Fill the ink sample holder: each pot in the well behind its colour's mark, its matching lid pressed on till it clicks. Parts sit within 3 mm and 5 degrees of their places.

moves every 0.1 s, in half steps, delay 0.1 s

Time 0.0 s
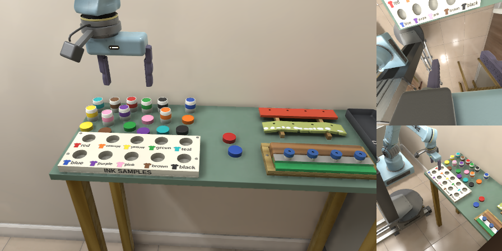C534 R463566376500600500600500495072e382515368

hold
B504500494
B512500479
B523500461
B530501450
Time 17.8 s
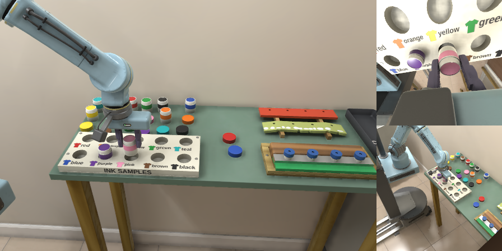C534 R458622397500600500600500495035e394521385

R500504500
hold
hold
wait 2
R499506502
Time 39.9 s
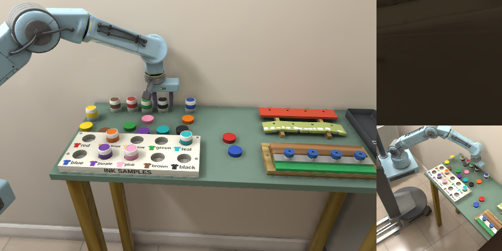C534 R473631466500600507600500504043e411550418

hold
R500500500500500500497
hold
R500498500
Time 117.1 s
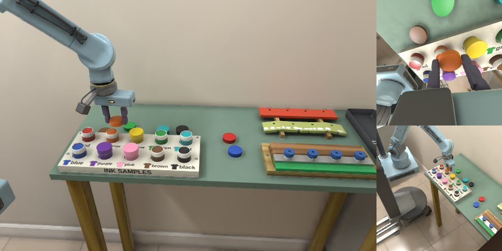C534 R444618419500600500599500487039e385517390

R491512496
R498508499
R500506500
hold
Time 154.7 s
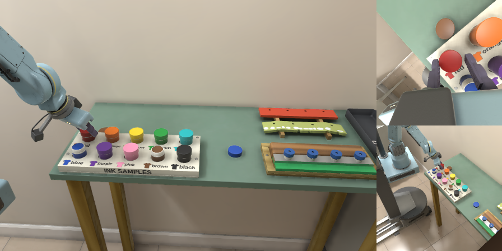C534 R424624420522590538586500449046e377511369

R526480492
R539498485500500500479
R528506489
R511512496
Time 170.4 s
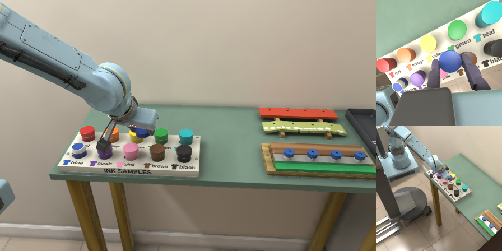C534 R464614404513586549597499475040e396522354

R394504487500484500500
R400508487502486501500
R398510488502486501500
R408512488500486500500
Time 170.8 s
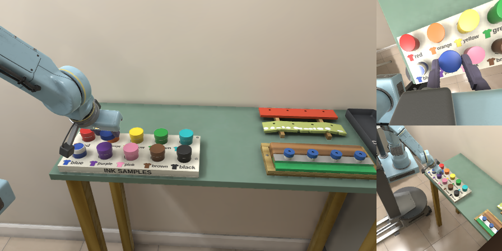C534 R438615401507587550599500487040e379514351

R426512489499488502500
R448514493500492503500
R470516497502496501500
R486514499500498500500
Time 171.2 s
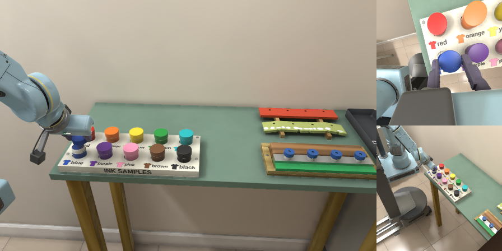C534 R423618400503587550600500495040e374512350

R496510499
hold
hold
hold
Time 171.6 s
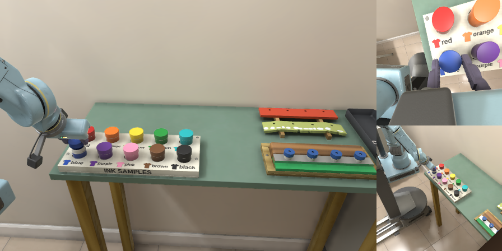C534 R422620399502587550600500495040e375512350

R500500500
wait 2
R502506501
R500512503
R500516503
R502516501
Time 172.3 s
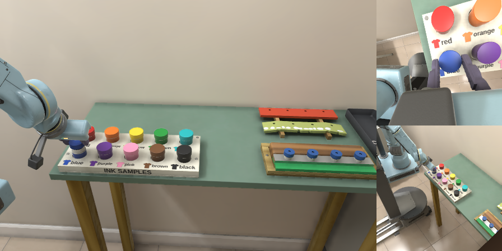C534 R422621400502587550600500495040e376513349

R500516500
R500512500
hold
hold
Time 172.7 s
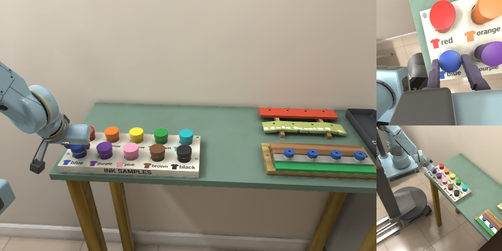C534 R422624400502587550600500495040e379515347

hold
R500500500
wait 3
R500500500500500500510
R500500500500500500506
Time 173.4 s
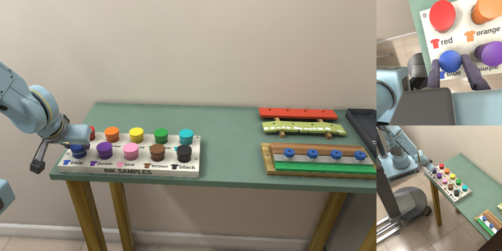C534 R422624400502587550600500495040e379515348

hold
hold
R500494500
R497478500
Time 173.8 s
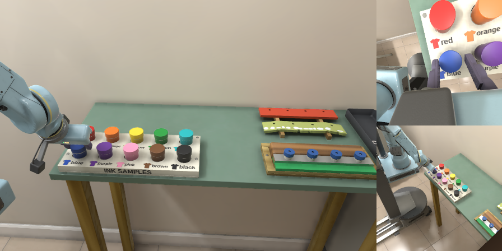C534 R422624400502587550600500495046e379515347

R506470502
R526480505
R539496505500500500480
R529506505
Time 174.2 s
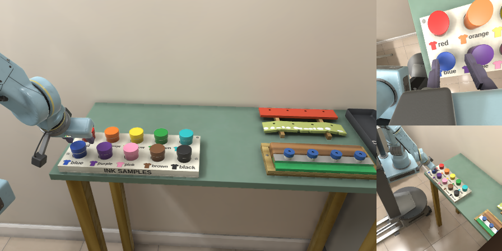C534 R426619400503587550600500495046e376513350

R512514501
R503518500
R500520500
R500524500
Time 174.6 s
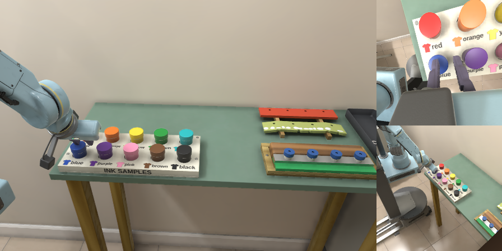C534 R428621401502586550600500495026e381515349

R500528500
R500530500
hold
hold
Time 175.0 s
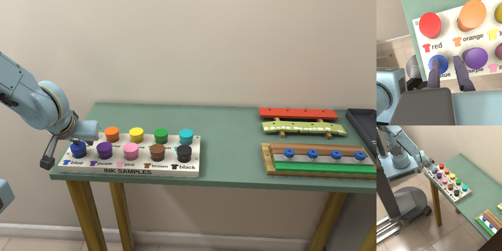C534 R428622401503586551600500495026e382515348

R500514500
R500496500
R500474500
R500452500497500500540
R500434497497500500540
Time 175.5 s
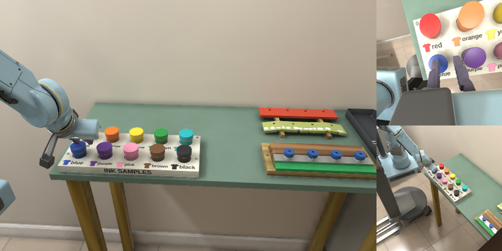C534 R428618401502587550600500495026e376513351

R500422493494500501540
R498416486487500500540
R497422478479498501500
R498430466472500501500
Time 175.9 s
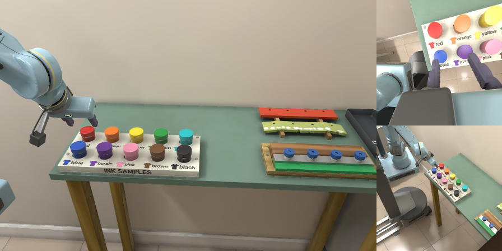C534 R428603399502589545600500495058e364508359

R499440459466500502500
R498460456463500502500
R501480456462500501500
R500498460466500502500
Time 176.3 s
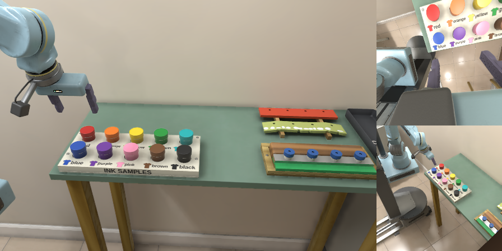C534 R428590391501597523600500495072e354505368

R500512467472498501500
R500520477482498501500
R498520489489500502500
R499512494494500501500
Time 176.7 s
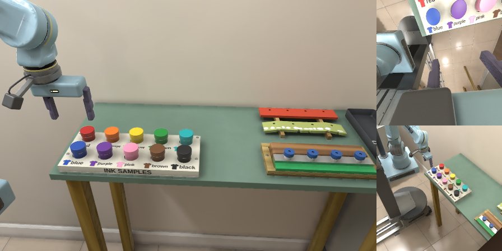C534 R428592383500600503600500496072e355505368

hold
hold
hold
hold
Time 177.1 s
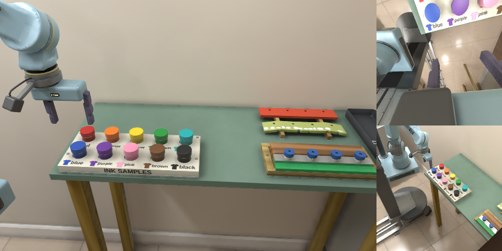C534 R427593383500600500600500496072e356505368

hold
hold
hold
hold
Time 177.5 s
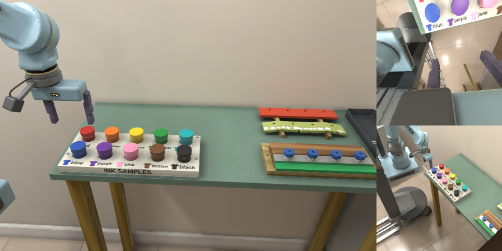C534 R427593383500600500600500496072e356505368

hold
hold
hold
hold
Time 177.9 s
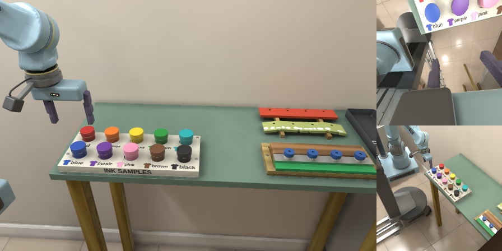C534 R427593383500600500600500496072e356505368

done
